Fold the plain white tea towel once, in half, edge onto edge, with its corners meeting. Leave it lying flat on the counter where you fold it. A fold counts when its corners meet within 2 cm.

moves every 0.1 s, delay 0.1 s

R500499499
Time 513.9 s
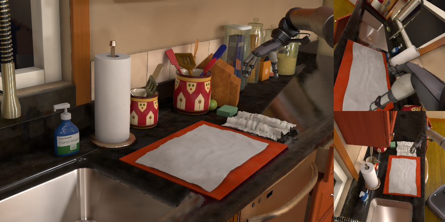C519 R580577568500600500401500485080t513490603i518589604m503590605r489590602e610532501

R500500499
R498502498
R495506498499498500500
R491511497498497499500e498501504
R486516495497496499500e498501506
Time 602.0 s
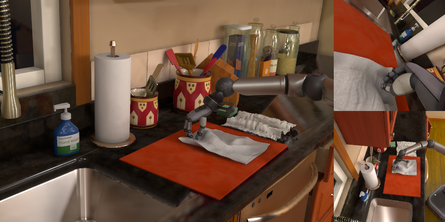C519 R532638582500600500401500483004t513531605i517548605m503548606r490548602e627585571

hold
R500500498
hold
hold
hold
R501500499
hold
Rm500500499
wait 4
Rm500500501
Rt500499500i500500501
R499500498
R498500497
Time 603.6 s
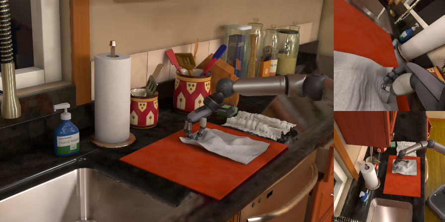C519 R532639582500600500401500483004t513531604i517548605m503548605r490548602e627585571

R496500496
R494500494
R493500492
R492500491t500501500i501502500
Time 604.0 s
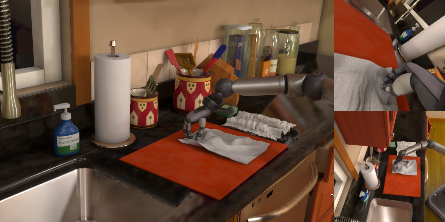C519 R531639581500600500401500483003t512530605i517546605m503547605r490548602e626585571

R493500492i501503500m500501500
R494500493
R496500495m500502500
Ri500504501
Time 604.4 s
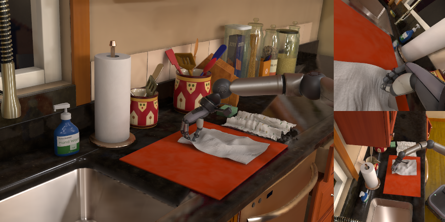C519 R529639579500600500401500483003t512531605i518546605m503547605r490548602e624584570

hold
hold
Ri500504501m500499500
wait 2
Ri500504502
hold
R499500498i500504502
R498500497
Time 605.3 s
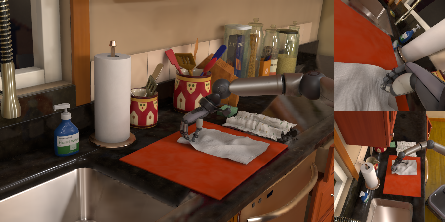C519 R529639579500600500401500483003t512531604i518547605m503547605r490548602e623584570

R496500496
R495500494
R494500493
R493500492
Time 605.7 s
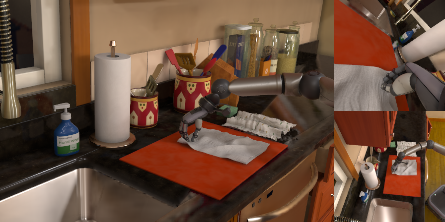C519 R528639578500600500401500483003t512531604i517548606m503547605r490548602e623584569

R494500493
R495500493
R496500495i501503500
hold
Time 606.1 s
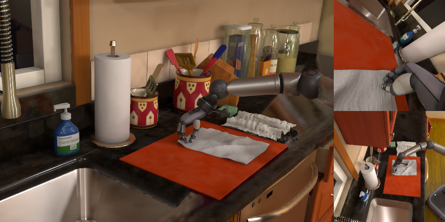C519 R526639576500600500401500483004t512531604i517548606m503547605r490548602e621583568

hold
hold
hold
R501494499i500501500m500501500
R502488499
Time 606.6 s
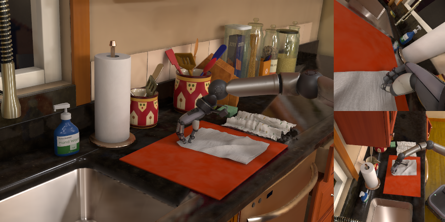C519 R526639576500600500401500483004t512531605i518549605m503547605r490548602e620583568

R506475501i499499500
R512463503500500499500i499498500
R522453507500501497500
R531449510500501496500i500498500
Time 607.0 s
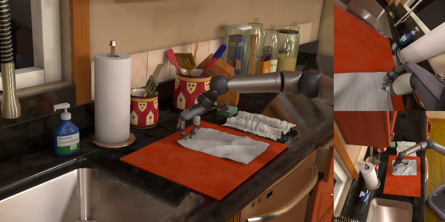C519 R527634576500600500401500483005t512531605i518549606m503548605r490548602e622582569

R540449514501502495500
R546452516501502494500
R550456517501502493500
R551460517501502493500
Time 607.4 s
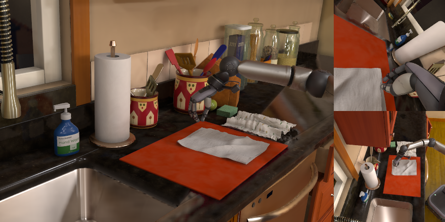C519 R537618580504600501401504485004t512531605i518548606m503548605r490548602e630583572

R547467516501502493500
R541473514500502494500
R531481511500501495500
R522487507
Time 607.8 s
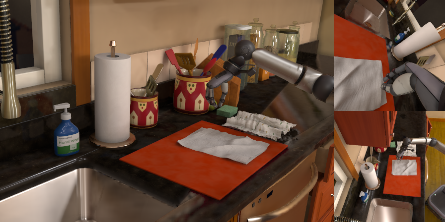C519 R552608586511599502401511487004t512531605i518547606m503548605r490548602e637588574

R513492504
hold
hold
hold
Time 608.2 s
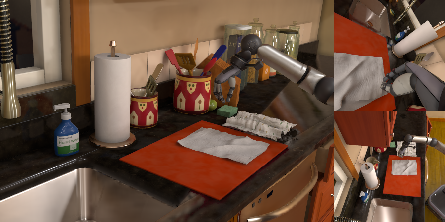C519 R557604588513599501402513487004t512531605i518547606m503548605r490548602e638589574

hold
R499502500501503500500
R498505502501506501500
R497512507501512502500
R496518511501517503500
